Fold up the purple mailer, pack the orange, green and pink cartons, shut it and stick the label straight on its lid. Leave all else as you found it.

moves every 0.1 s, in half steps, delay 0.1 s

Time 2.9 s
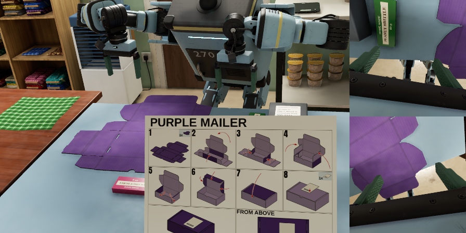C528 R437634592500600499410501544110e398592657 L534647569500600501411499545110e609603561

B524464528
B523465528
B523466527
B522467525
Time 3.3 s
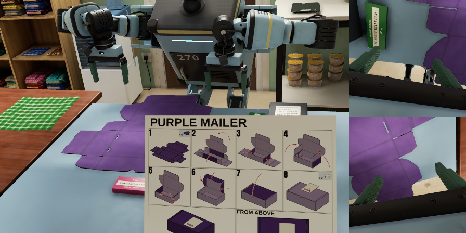C528 R426634580500600499406501535110e382592642 L524647566500600501407499536110e601603565

B520469523
B518472522
B516475520
B514478517
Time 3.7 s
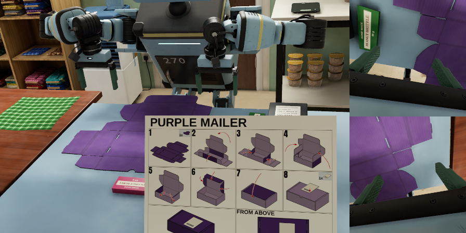C528 R418634570501600499404501528110e370592629 L517647563500600501404499529110e593603568

B512481514
B510485512
B507489509
B505492506
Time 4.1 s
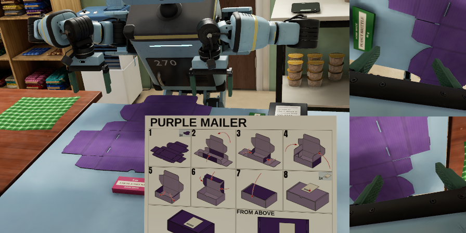C528 R413634563501600499403501524110e362592620 L512647561500600501403499525110e589603569

hold
hold
hold
hold
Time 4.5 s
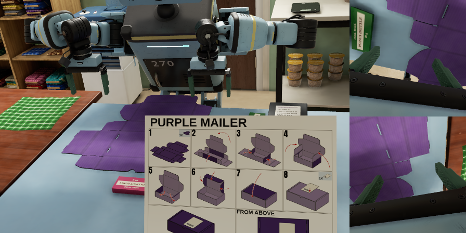C528 R412634561501600499403501523110e361592618 L511647561500600501403499523110e587603570

hold
R500502494500496500481 L495500497500504500500
R504506460495470505500 L474498488497530505500
R507512424490442511462 L449494480494558510496
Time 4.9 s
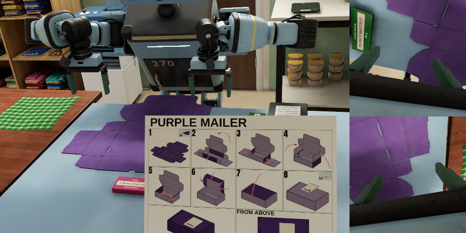C528 R412634561501600499402501522110e361592618 L511647560499600501403499525110e587603569

R507516407490430511500 L438494475492570510500
R507516405490428511472e544508456 L435492473492572510496
R507516405486428512500e545508458 L436492475493572512500
R509516405487428514476e546510461 L436492477493572512500
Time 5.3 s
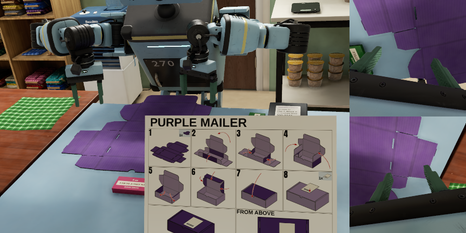C528 R414637545496600492402494481065e370594608 L501646556493600498422495562104e579605565

R511516404487428514500e548512461 L438494477493572512500e461508483
R511514404486428512475e548514463 L438492475493572512497e459504486
R511514404488428511500 L438492477492572510500
R511514406488430511480 L439494480492570510500
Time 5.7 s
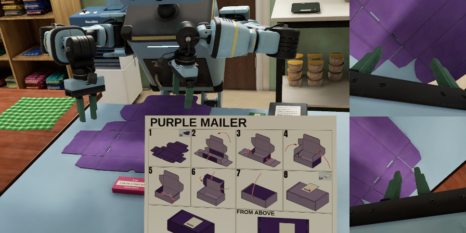C528 R416640524494598480427482434028e381597599 L487644551482598500466494594101e570606561

R511514415488436511500 L446496481492562510500
R509510430488446511500 L457496484494548510500
R506504459493468506500 L478496493497526505500
L494498500499508502500
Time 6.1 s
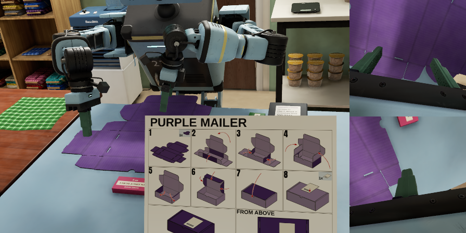C528 R419643504499595470473471408000e393602592 L473643546475597506519499598102e560609558

R500498498498498500500
hold
R501508498 L496506501
R515542492506500499500 L475534506
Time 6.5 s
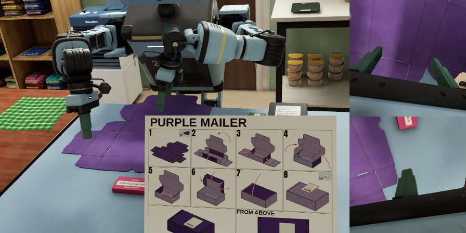C528 R419643502500595469478470407000e395602592 L472642546475597506523500597102e559609558

R530578486512500497500 L453566516e463524493
R533588483514500497500 L447576518e461526493
R530580486512500497500 L451568517
R523570492508500498500 L456562515
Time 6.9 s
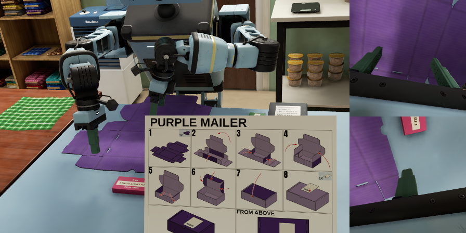C528 R423654500501597474478475406000e405610588 L465652548475597506523500597102e553614557

R514562497504500499500 L460562514
R504554501 L471562509
R500544502 L486554503
R500530502 L496542501
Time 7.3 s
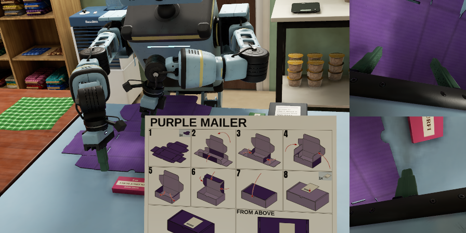C528 R427671499503598480478481404000e414617586 L456668551475597506522500597102e546621556

R502514501 L500530500
R502514501502500500500 L502520500
hold
L501514498
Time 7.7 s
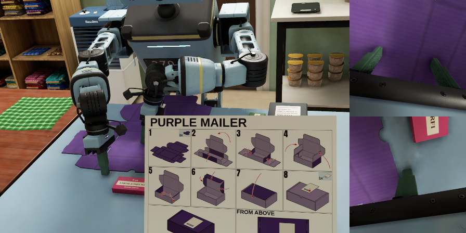C528 R427673499502598479478480405000e413619586 L455673552474596506523500597102e546625557

hold
hold
R506512507 L501522498
R508510515e466494505 L501528498
R511508518
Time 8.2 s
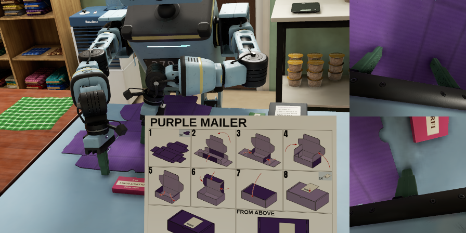C528 R427673499502598479478480405000e412619586 L455673552474596506523500597102e546625557

R511504518
R509498512
R506488509
R507474511
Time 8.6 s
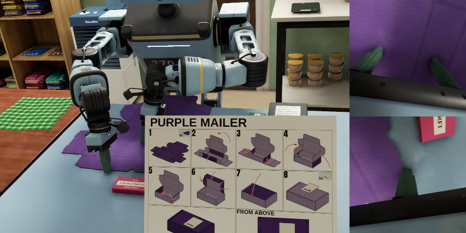C528 R428673502502598479477480405000e406617587 L455673552474596506523500597102e546625557

R507468511
R506486499 L501528498
R502510485
R502522485
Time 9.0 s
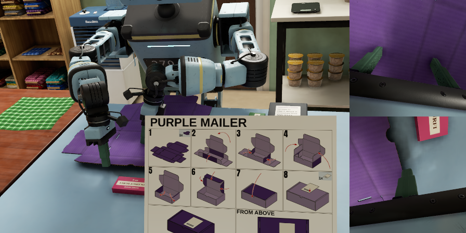C528 R428668502502598479477480405000e406615587 L455673552474596506523500597102e546625557

R499528496
R501520506
R502506514
R502490514508500498500
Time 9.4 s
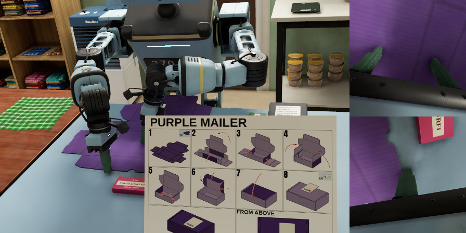C528 R429673501502598480478481404000e409618587 L455673552474596506523500597102e546625557

R504482516516500496500
R506474517516498496500
R510470522516498496500
R513470528
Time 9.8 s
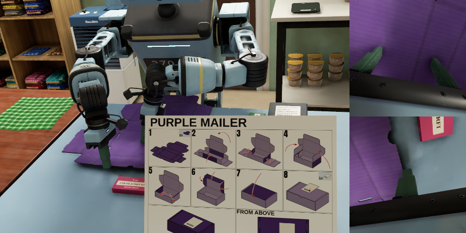C528 R429669503504599485477486404000e410616586 L455673552474596507524500597102e546625557

R515470533
R515474544
R517480549e444478514
R519494557503498495500
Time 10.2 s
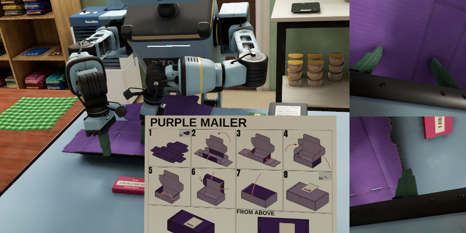C528 R430660508504599487477488404000e403611588 L455673552474596507524500597102e546625557

R520506561496498493500
R517520558491496490500
R515530550488496486500
R509522537492496485500
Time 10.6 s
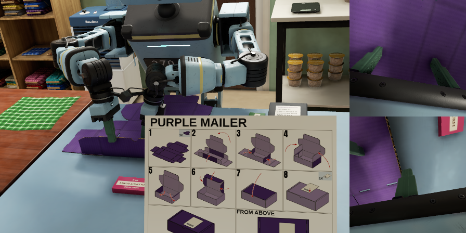C528 R433658520508598481477483404000e386609594 L455673552474596507524500597102e546625557

R507522529497496488500
R506524523499498490500
R505524521501498489500
R503518512502498491500
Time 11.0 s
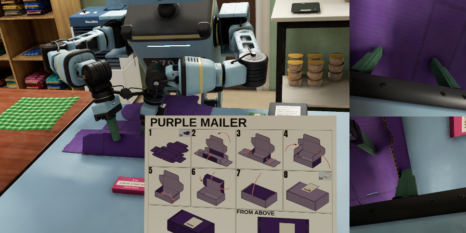C528 R435661527517595475478480405000e376613599 L455673552474596507524500597102e546625557

R497510497501498498500
R481504459502490508500e527492483
R466500424503480512500e557490463
R461500419500462508500e556500467
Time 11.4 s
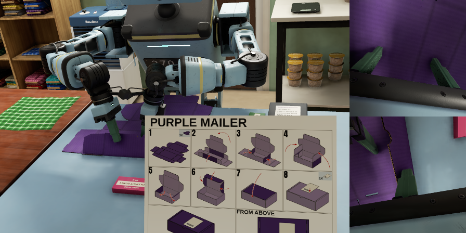C528 R435662527521595476479480404000e377613599 L455673552474596507524500597102e546625557

R458502434496444501500
R457504451493436496500
R460506463490434492500
R459510477483432490500
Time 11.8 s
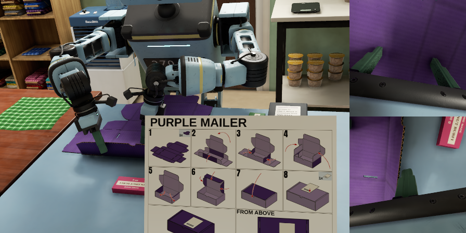C528 R426662512524595482512478403000e387615593 L455673552474596507524500597102e546625557

R459514494478430485500
R457516503473430482500
R460516506470432481500
R461518508466434482500
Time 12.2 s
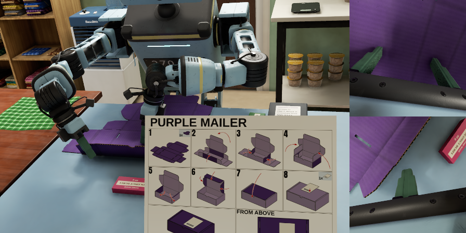C528 R416664509543589485559460430000e387621593 L455673552474596507524500597102e546625557

R458520513458438482500
R464516513463452485500
R479510507477470491500e483508513
R494506501489486497500
